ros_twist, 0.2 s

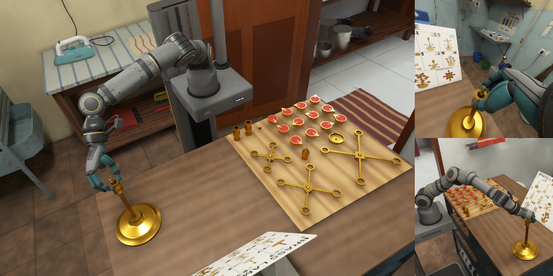R 470 -461 238, 39 26 -88, 56 -83 0, 22, tips 12 22 104, 17 56 105, 4 56 106. Base. Camera 1013 -363 830, -66 24 -71, 44 89 -12

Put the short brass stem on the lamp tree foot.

twist: {linear: {x: 0.001, y: 0.003, z: -0.157}, angular: {x: 0.00, y: 0.00, z: 0.00}}
gripper: {position: 0.007}
thumb: {thumb_x: 0.000, thumb_y: 0.000, thumb_z: 0.000}
index: {index_x: 0.000, index_y: 0.000, index_z: 0.000}
middle: {middle_x: 0.000, middle_y: 0.000, middle_z: 0.000}
cmd_vel: {linear: {x: 0.000, y: 0.000}, angular: {z: 0.00}}
